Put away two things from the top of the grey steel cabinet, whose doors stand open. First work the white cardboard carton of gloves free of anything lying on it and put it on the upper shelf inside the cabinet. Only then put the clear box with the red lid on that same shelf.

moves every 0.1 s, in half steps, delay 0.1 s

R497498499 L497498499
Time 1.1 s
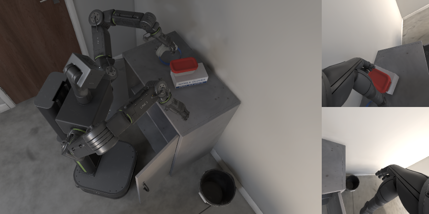C560 R529750389500600500597500477081t513490603i518589604m503590605r489590602l476588586e457701336 L517760491500600500403500523081t513510603i518411604m503410605r489410602l476412586e429737524

R497496499 L497496499
R497488499e501490502 L497488499e500490500
R497476499e501476502 L497476499e500476500
R497462497e500462500 L497462497e500462500
R495450497e500452500 L497448497e500452500
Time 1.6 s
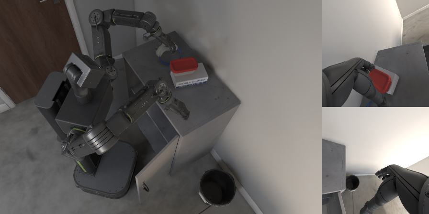C560 R529749389500600500597500477081t513490603i518589604m503590605r489590602l476588586e457700336 L518758491500600500403500523081t513510603i518411604m503410605r489410602l476412586e429736524

R495438497e500448500 L497436497e503446501
R497432499e501444502 L497432499e504444501
R497436499e501444502 L497436499e503444501
R497440499e501444502 L497440499e500444500
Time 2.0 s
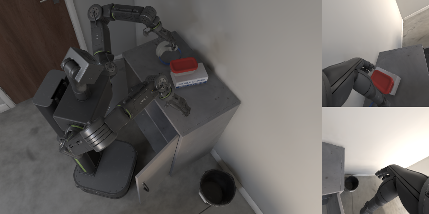C560 R529740389500600500597500477081t513490603i518589604m503590605r489590602l476588586e457692336 L517749491500600500403500523081t513510603i518411604m503410605r489410602l476412586e429728524

R497444499e501446502 L497444499e500446500
R497446497e501446502 L497446497e500448500
R497446497e501446502 L497444497e500448500
R497446497e502446499 L497446497e500448500
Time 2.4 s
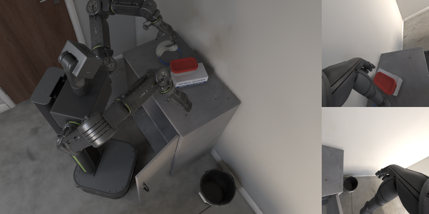C560 R529731389500600500597500477081t513490603i518589604m503590605r489590602l476588586e457683336 L518741491500600500403500523081t513510603i518411604m503410605r489410602l476412586e429719524

R497444499e503446501 L496444499e500446500
R496444499e503446501 L496442499e500446500
R496442499e501446502 L497440499e500446500
R495446497e501446502 L497444499e500446500
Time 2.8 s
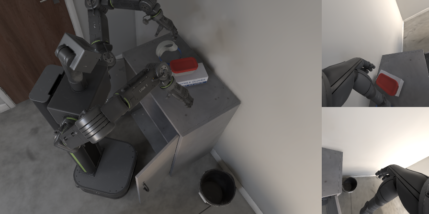C560 R529721389500600500597500477081t513490603i518589604m503590605r489590602l476588586e457674336 L517731491500600500403500523081t513510603i518411604m503410605r489410602l476412586e429710524

R497446497e501446502 L497446497e500446500
R497446497e503446501 L497446497e500446500
R497444499e503446501 L497444497e501446502
R497444499e503444501 L497444499e501446502
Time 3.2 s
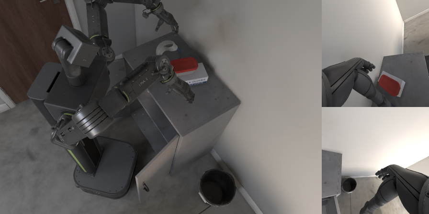C560 R529713389500600500597500477081t513490603i518589604m503590605r489590602l476588586e456665336 L517722491500600500403500523081t513510603i518411604m503410605r489410602l476412586e429701523

R497442499e501444502 L497442499e500444500
R497444497e501444502 L497442499e500446500
R495450497e501446502 L495448497e498446501
R495460497e503450501 L495460497e496452501
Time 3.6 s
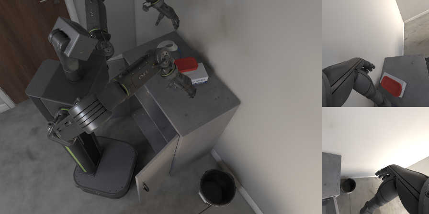C560 R529704389500600500597500477081t513490603i518589604m503590605r489590602l476588586e457656336 L518713491500600500403500523081t513510603i518411604m503410605r489410602l476412586e429692524

R495474497e503466501 L495474497e496466501
hold
hold
hold
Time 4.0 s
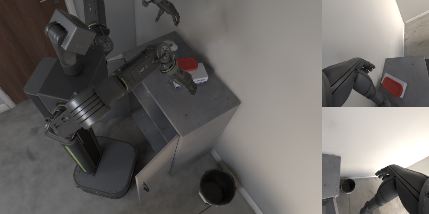C560 R529699389500600500597500477081t513490603i518589604m503590605r489590602l476588586e457649336 L517708491500600500403500523081t513510603i518411604m503410605r489410602l476412586e428685524

hold
Lt500501500i500499500
Lt500506498i500493497m500496498r500498499
Lt499513493i500486492m500490494r500493496l500496497
R497498499 Lt500517489i500482488m500484490r500489493l499492495
Lt499515489i500485488m500484489r500482488l498486488
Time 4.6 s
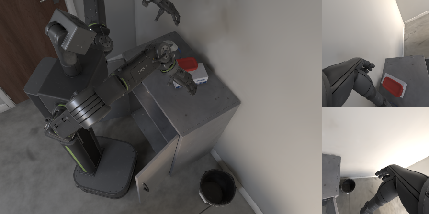C560 R529699389500600500597500477081t513490603i518589604m503590605r489590602l476588586e457649336 L517708491500600500403500523081t512516601i518405602m503407603r489408601l476412585e428685524

Lt499509492m500489492r500486490l498485486
Lm500494494r500491493
Lm500497497r500496496
Li500499499l499498497
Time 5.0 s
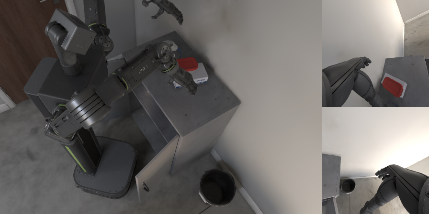C560 R529699389500600500597500477081t513490603i518589604m503590605r489590602l476588586e457649336 L517708491500600500403500523081t511531590i518391591m503391592r489391589l475397572e428685524

L499500498502502499500t501500499r500499499
L511502496506510500500t502500499l500499499
L534510493513526500500
L564524489518546498500e585518514
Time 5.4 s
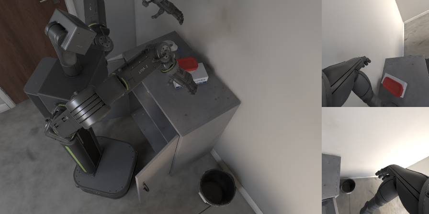C560 R529698389500600500597500477081t513490603i518589604m503590605r489590602l476588586e457649336 L518708491500600501403500525081t512531589i518390590m503389591r489389587l474396571e429685524

L592544486525566498500e617536516
L614574487526582496500e637562513
L624610492523590494500e646596508
L621650502516590492500e635628499
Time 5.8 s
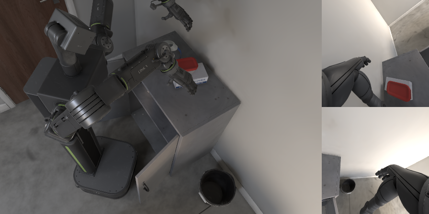C560 R529698389500600500597500477081t513490603i518589604m503590605r489590602l476588586e457649336 L531714490502599513416495554081t513531589i518390590m503389591r489389587l474395570e446690526

R495498497 L605688517510584492500e613654490
Re501504502 L574720532503574495500e576672483
L539736546499562496500e541676478
L503732554497548499500e504664475
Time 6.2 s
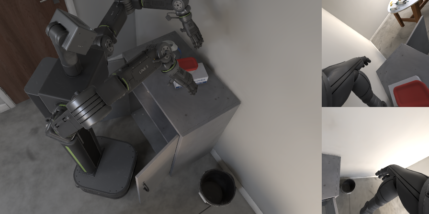C560 R529699389500600500597500477081t513490603i518589604m503590605r489590602l476588586e456649336 L549737492511598516446492584081t513531589i518390590m503389591r489389587l474395570e466713526

L476708554496534499500e484638476
L464660544498522501500e477600480
L469602527
L480550511
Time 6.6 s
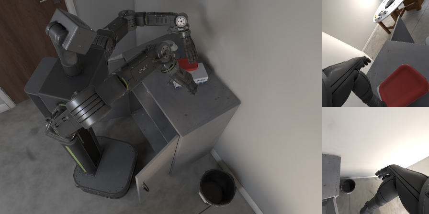C560 R529698389500600500597500477081t513490603i518589604m503590605r489590602l476588586e456649336 L550776501516598509472495596081t513531589i518390590m503389591r489389587l474395570e465736522

hold
L496502499
L497498499500500500500
hold
